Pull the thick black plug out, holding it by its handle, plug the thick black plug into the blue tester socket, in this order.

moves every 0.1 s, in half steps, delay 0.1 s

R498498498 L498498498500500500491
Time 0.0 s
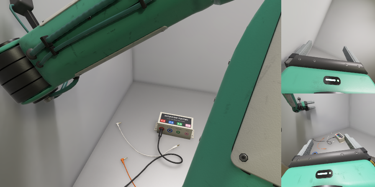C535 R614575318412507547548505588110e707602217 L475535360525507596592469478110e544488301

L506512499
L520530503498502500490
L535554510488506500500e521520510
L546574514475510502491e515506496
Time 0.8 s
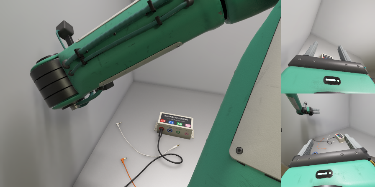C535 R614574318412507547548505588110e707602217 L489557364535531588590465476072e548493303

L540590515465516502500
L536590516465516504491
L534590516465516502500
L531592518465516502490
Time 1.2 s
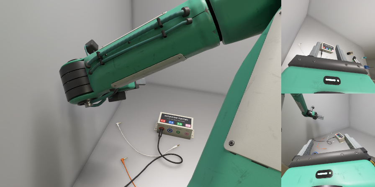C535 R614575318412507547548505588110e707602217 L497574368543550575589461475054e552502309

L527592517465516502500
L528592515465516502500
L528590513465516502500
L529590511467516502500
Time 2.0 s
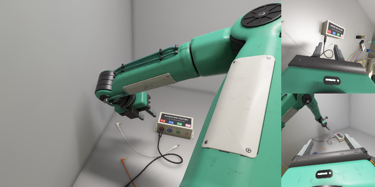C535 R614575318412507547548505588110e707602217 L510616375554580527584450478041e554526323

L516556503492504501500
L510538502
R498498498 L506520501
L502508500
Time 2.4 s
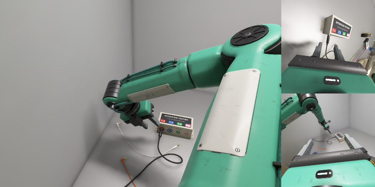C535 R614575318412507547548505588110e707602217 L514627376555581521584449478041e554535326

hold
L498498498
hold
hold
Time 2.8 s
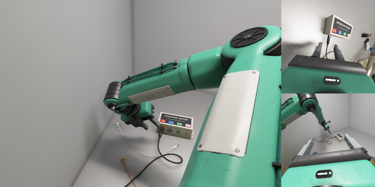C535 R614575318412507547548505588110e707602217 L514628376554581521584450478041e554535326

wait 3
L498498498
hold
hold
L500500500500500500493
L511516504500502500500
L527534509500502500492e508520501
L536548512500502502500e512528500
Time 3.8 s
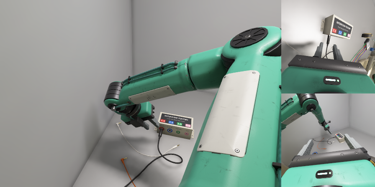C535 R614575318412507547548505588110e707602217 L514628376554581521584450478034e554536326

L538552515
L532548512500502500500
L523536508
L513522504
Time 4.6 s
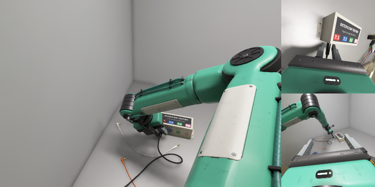C535 R614575318412507547548505588110e707602217 L525642381554582520583450476025e557545326

L498498500500500500474
hold
hold
hold
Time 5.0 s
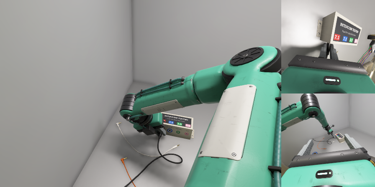C535 R614575318412507547548505588110e707602217 L525643381554582520583450477012e557545326

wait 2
L495498491
L493496483
L491496470
L487496459
L486496455
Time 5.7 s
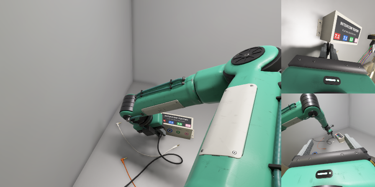C535 R615575319412507547548505588110e707602217 L525643380554581520583450476011e558544326

L488496461
L499498473
L512502480
L525500484
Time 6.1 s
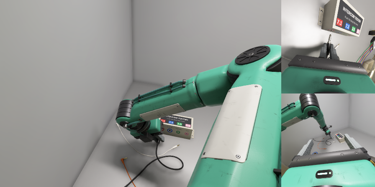C535 R614574318412507547548505588110e707602217 L522642372554582520583450477011e559543325

L533498485
L531498495
L524498504
L513498508
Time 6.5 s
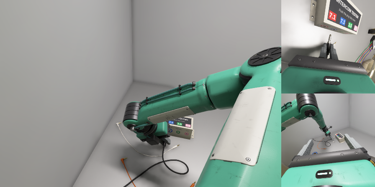C535 R614575318412507547548505588110e707602217 L529642369554582520583450476011e564543321

L505498507
hold
hold
hold
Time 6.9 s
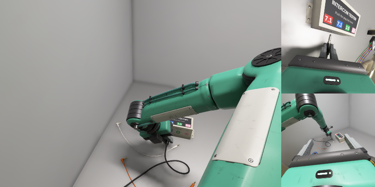C535 R614575318412507547548505588110e707602217 L531642371554582520583450476011e565543321

L500498500
L501500504500500502500
L503500509
L503498509
L501498508
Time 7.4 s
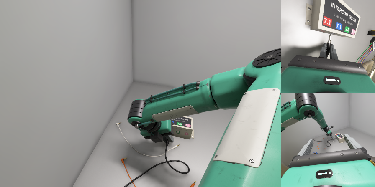C535 R614575318412507547548505588110e707602217 L532643372554582520584451477011e565543321

L500498510
L502500511
L502498511
L503498509
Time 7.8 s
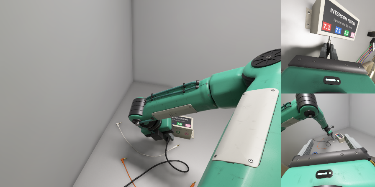C535 R614575318412507547548505588110e707602217 L532643375554582520584451477011e565543321

L502498511
L504498515
L504498515
L504498515
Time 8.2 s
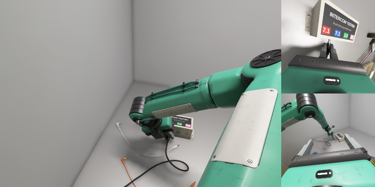C535 R614575318412507547548505588110e707602217 L533642377554582519584451477011e564543321

L503498517
L505498519502500498500
L506498523
L506498525
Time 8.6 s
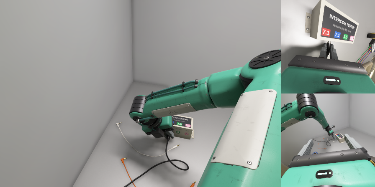C535 R614574318412507547548505588110e707602217 L533642377554582519584451477011e564544322

L503498517
L501498506
L500498502
L500498500e498492500
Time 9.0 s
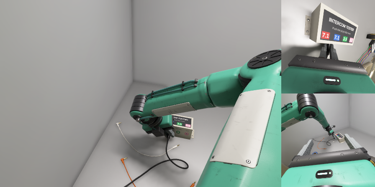C535 R614575318412507547548505588110e707602217 L533643379554582519584450477011e564544322

L500498498e498498502
hold
hold
hold
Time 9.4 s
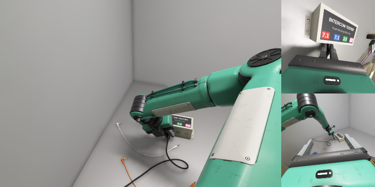C535 R614575318412507547548505588110e707602217 L533643379554582520584451477011e564543322

L499498496
L497498493
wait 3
L498498498
hold
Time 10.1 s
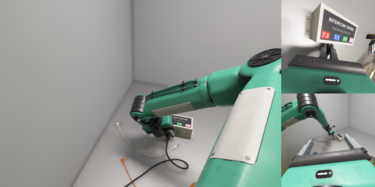C535 R614575318412507547548505588110e707601217 L533643379554582520584451476011e564543322

hold
hold
hold
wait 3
L498498498500500500514
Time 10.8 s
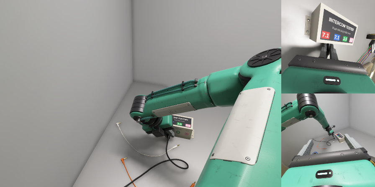C535 R614575318412507547548505588110e707602217 L533643379554582520584451476011e564543322

hold
hold
hold
L496494499
L485478491
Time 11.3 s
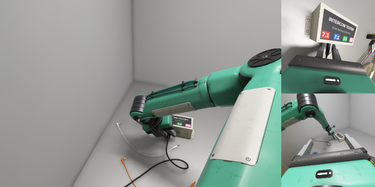C535 R614575318412507547548505588110e707602217 L533643379554582520584451476025e564543322

L470458485500500500518
L460440483
L456432482500500498533
L456432484
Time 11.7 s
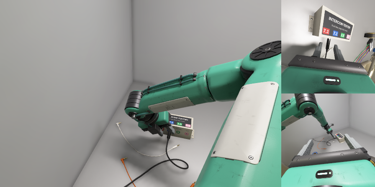C535 R614575318412507547548505588110e707602217 L528635376554582520584451477043e563539321

L456436484500500500518
L462444487500500500500
L471456489
L485476493
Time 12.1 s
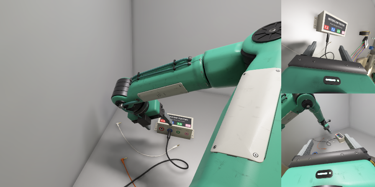C535 R614575318412507547548505588110e707602217 L520623373554582520584451477080e560531321

L494492497
hold
hold
hold
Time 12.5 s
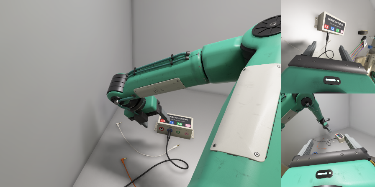C535 R614575318412507547548505588110e707602217 L518619372554582520584450477080e559529321

hold
hold
hold
hold
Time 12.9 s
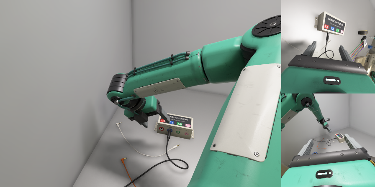C535 R614575318412507547548505588110e707602217 L518619372554582520584450477080e559529321

hold
hold
hold
hold
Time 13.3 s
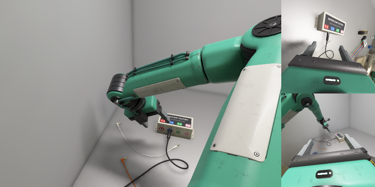C535 R614575318412507547548505588110e707602217 L518619372554582520584450477080e559529321

done
